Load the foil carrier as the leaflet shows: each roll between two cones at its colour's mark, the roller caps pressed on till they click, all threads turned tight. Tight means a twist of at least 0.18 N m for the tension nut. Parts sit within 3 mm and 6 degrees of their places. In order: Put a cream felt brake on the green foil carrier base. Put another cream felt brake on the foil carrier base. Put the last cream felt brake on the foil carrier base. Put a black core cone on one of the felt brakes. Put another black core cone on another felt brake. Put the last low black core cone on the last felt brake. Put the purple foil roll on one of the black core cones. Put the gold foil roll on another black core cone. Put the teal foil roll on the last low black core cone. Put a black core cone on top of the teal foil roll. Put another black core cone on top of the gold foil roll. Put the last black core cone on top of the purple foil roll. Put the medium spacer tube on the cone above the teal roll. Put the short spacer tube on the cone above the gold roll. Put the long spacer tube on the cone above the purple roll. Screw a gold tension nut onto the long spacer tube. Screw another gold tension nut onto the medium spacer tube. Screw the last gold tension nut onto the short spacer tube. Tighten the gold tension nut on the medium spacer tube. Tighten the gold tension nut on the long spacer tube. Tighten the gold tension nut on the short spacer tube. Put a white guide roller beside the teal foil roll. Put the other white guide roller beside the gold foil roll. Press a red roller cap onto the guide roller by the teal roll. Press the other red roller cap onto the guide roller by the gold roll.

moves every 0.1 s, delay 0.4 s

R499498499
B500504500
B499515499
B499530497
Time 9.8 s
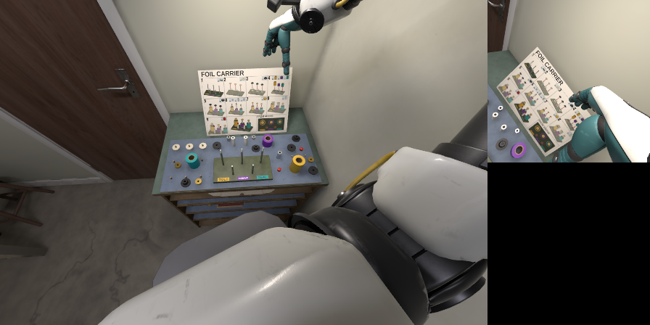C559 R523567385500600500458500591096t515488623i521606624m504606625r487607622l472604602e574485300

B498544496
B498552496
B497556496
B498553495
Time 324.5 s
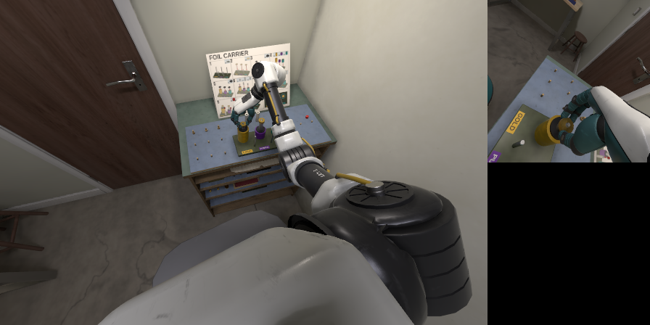C559 R498630381500600500401500484018t514531624i524562625m506565625r490542556l478542551e538605315

R499498500500504500500
R499498500500504499500t507530488m499483492
R499499500501504499500
R499499500501505500500
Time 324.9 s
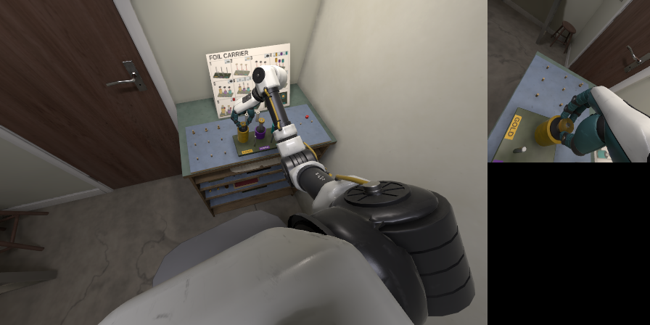C559 R498630381500600500400500498017t512531624i524562625m506565625r490542556l478542551e540607312

R500498500500507500500t509530488
R500498500500510500500
R499498500500512500500
R499498500500511500500
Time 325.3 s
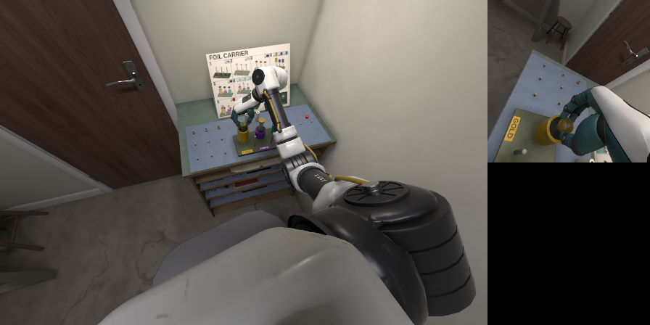C559 R498630381500600500400500503017t512531624i525562625m506565625r490543556l478542551e541608311

R499498500500508500500t511530487i496488495
R499498500501506500500
R499499499500500500500
Rt513530487
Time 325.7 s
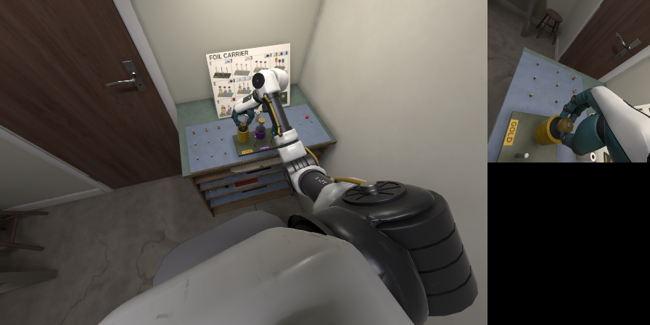C559 R498630381500600500401500515016t511532624i526562625m506565625r490543556l478542551e542610309

hold
hold
hold
R499498499t512528488
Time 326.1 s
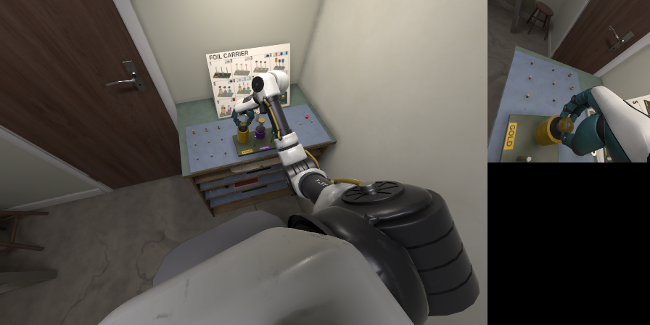C559 R498631381500600500402500521016t511532624i525561625m506565625r490543556l478542551e542611308

R499497499t506514496i498494498m500492497
R499495500t499500500i500501500m500500501
R500486501t500498500i500503500m500502500
R501478503500502500500t500496500i500504500m500504500
R505477509500503500500t501490500i500509500m500510499r500498502l500499502
R509484515500504500500t502491500i499508500m500506500r500499504l500499503
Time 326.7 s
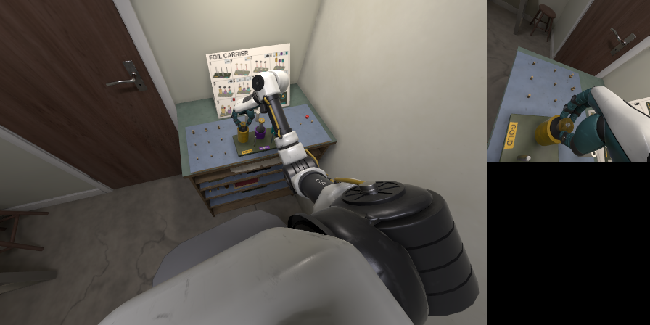C559 R498630381500600499402500520018t512531624i525562625m506565625r490543556l478542551e542611308

R515495527500506500500r500497505l501498506
R520506537501507500500t502498500r500499506l501499504
R523517542501508499500i499501500r500500504
R523523543501509499500r500500504l500500502
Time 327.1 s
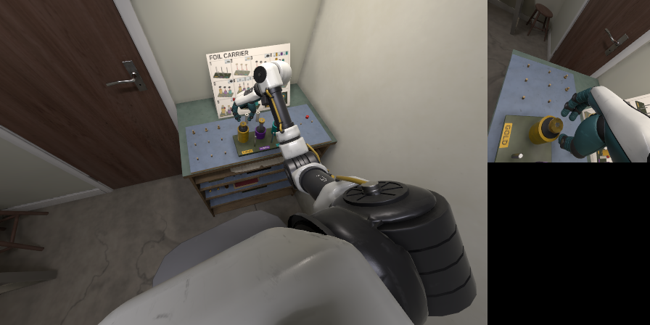C559 R500623384500600499403500523032t512524624i526570625m506572625r490542557l478541552e542608311

R521525540501508500500r500500502
R519525536501507500500r500500502l500500502
R516522530501506500500
R513519523501505499500r500500501
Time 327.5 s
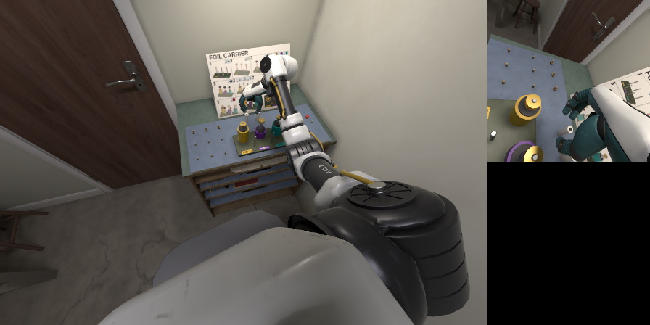C559 R508628399500600499405500533038t514520624i524573625m506573625r490541563l478540556e543601318

R508512513
R502505504l501499501
hold
hold
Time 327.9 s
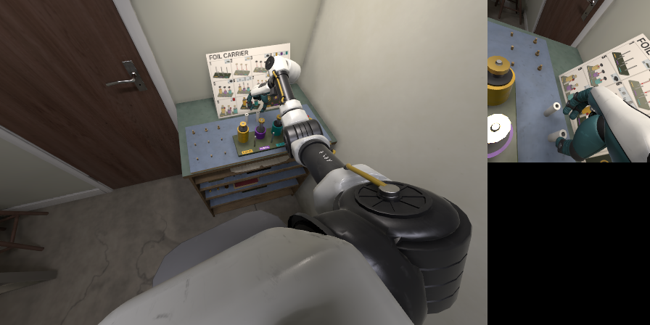C559 R516638414499600499409500542038t514520624i524573625m506573625r490541565l478540559e540590326

R499497498501500500500
R499498498
R500500498t501505500i500496500m500495500
R500508497
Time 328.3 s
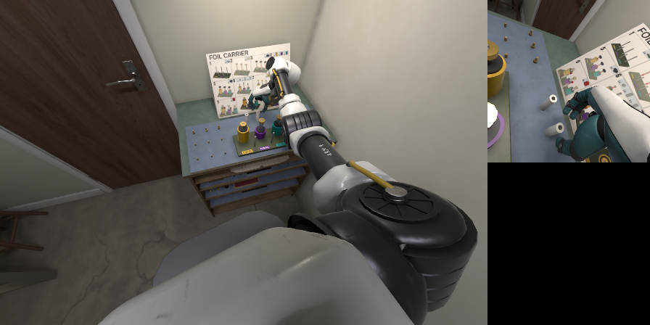C559 R517641416500600499410500543038t514520624i524573625m506573625r490540566l479539559e537584330

R499514497
R499514497t500501500i500501501m500499500
R499509498t500507499i499498500m500496499r500500499l500500499
R499504498t500499500i500501500m501500500r500500501l500500501
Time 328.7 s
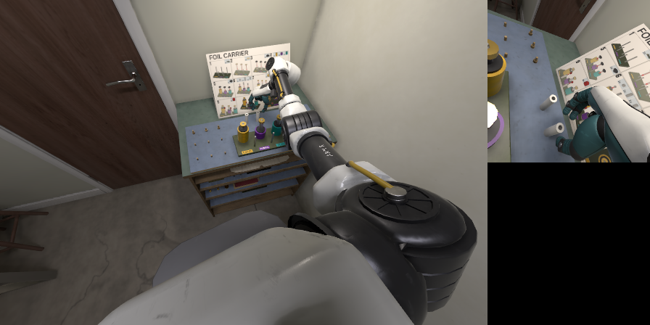C559 R517641417500600500410500543034t515522624i524571625m506570625r490540566l479539560e538585330

Rt500507499i500496499m500497499r500500499l500500499
Rt500498500i500499500m500502500r500500501l500500501
R500497497
Rt500497501m500502501
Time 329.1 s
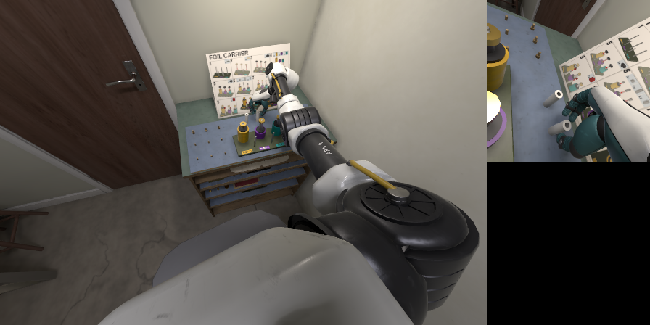C559 R517647416500600500410500543026t515527624i523569625m506566625r490540566l479539559e536583331

hold
hold
Rt500501500m500499500
Rt500506500i500489500m500489500
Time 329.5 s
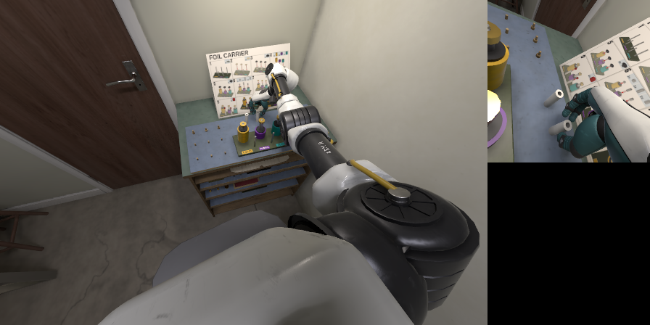C559 R517648416500600500410500543026t515527624i523568625m506568625r490540566l478539560e536582331

hold
Rt500505500i500495500m500494500
Rt500505500i500497500m500497500
Rt500503499m500498499r500500499l500500499
Rt500506498i499496499m500495498r500500498l500500498
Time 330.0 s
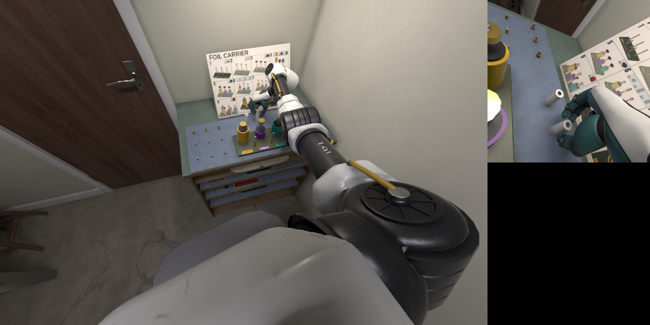C559 R517648416500600500410500543019t515529624i524563626m506562626r490540567l478539560e536582331

Rt501510497i499494498m500494497r500500497l501500497
Rt501511497r500500497
Rt501512496i499494498m499494497r500500497l501501497
Rt501511497r500500497
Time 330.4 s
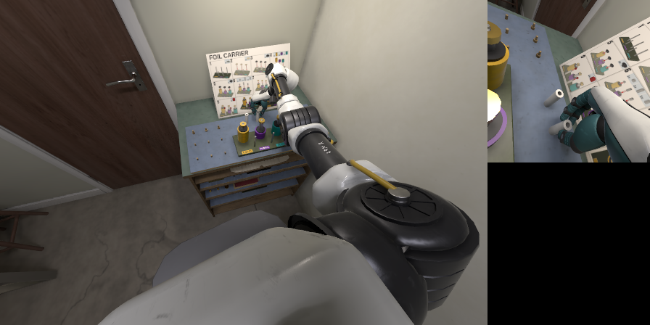C559 R517648416500600500410500543012t515532625i524559626m506558626r490540566l478539560e536582331

Rr500500497l501501498
Rm500494498r500500497l500500498
hold
Rr500501497l500500498
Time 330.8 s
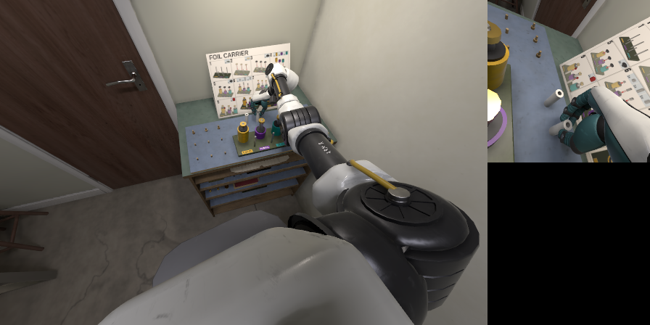C559 R517648416500600500410500543010t515533624i524558625m506557625r490540562l479540556e536582331

R499496497
R499493497
R500489497r500501498l500501499
R500484498
R500480498
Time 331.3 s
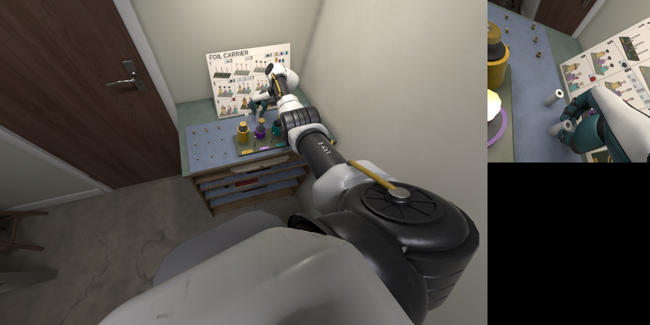C559 R517648416500600500410500543010t515532624i523558625m506557625r490540559l479540553e536582331

R500476497500499500500r499501499l500501499
R500472496500498500500
R501462493500495500500
R504456487500493500500
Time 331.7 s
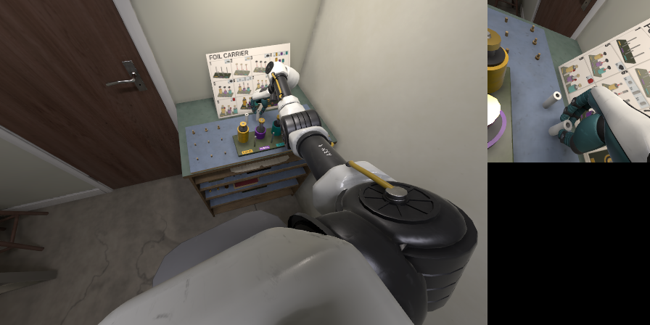C559 R517644416500600500410500543010t515532624i523558625m506557625r490542557l478541552e537584330

R507456478500492500500
R511462470499492500500
R514468462499492500500
R516475457499492500500
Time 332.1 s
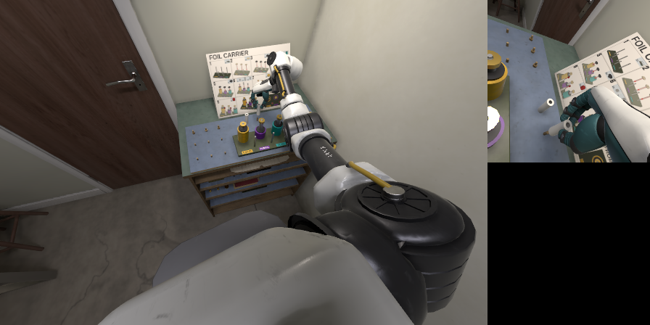C559 R517633415500600500408500540010t515532624i523558625m506557625r490542556l478542551e540586329

R517483453499491500500
R517490452499491501500
R517499453499492501500
R515507459499493501500
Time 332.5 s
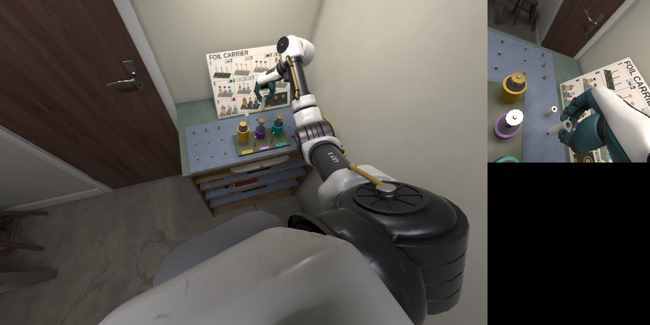C559 R522618405500600501404500529010t515532624i523558625m506557625r490542556l478542551e550591324

R510515469499493500500
R506520480499494500500
R502520489
R500516496499498501500
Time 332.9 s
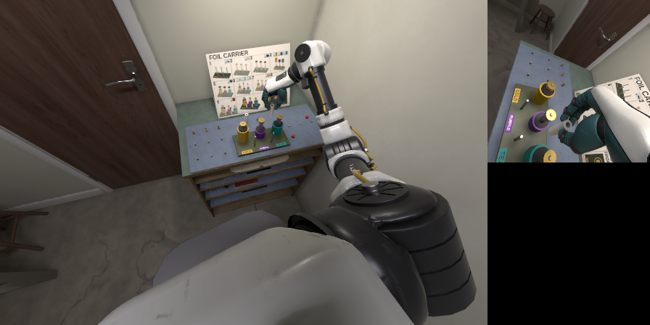C559 R528614386500600501402500518010t515532624i523558625m506557625r490542556l478542551e571595313

R500509498
R500502499500500500500
hold
R499498499
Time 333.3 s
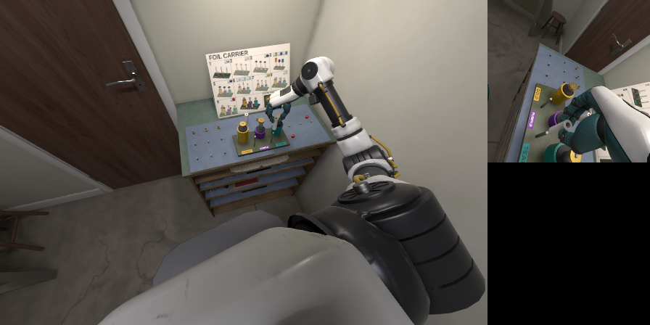C559 R531621377500600500401500510010t515532624i523558625m506557625r490542556l478542551e581595306

R499499499
R499501499
R499503499
R499505499
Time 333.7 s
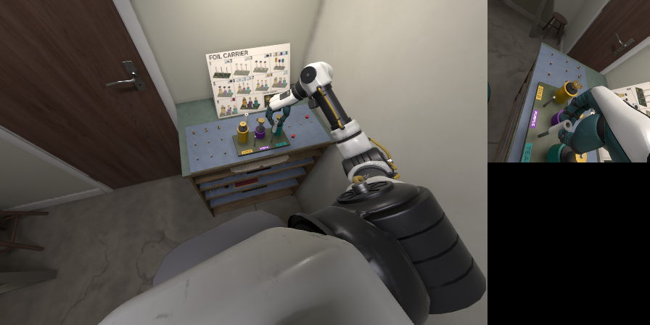C559 R532624377500600500400500510010t515532624i523558625m506557625r490542556l478542551e581596305

R499507499
R499510499500500501500
R500514499
R500519499500500501500
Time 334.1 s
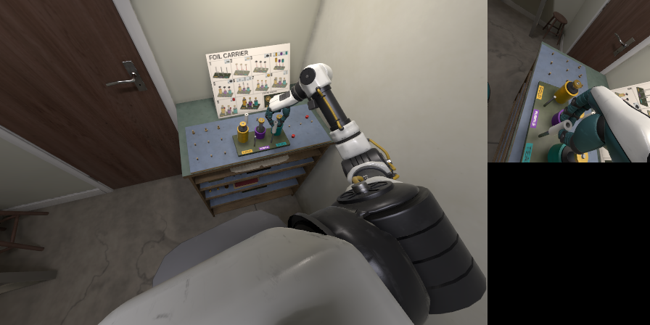C559 R532625377500600500400500510010t515532624i523558625m506557625r490542556l478542551e581596305

R500522499
R499524499
R499523499
R499520499
